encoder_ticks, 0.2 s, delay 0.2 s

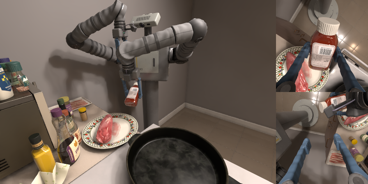R joints 114 30 -66 116 -110 143 138, 327 -94 326, 0 0 -100, 99 -14 0, 68. L joints 116 13 -110 96 -81 95 -139, 424 -12 135, -23 1 -97, 5 100 0, 64. Camera 1093 221 442, -88 -27 -38, -27 96 -6
3343,2390,1293,3364,796,3675,3622,68,3373,2192,798,3140,1129,3129,469,64

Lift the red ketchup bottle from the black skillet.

3343,2390,1294,3364,796,3675,3623,68,3398,2246,751,3091,1470,2990,807,55
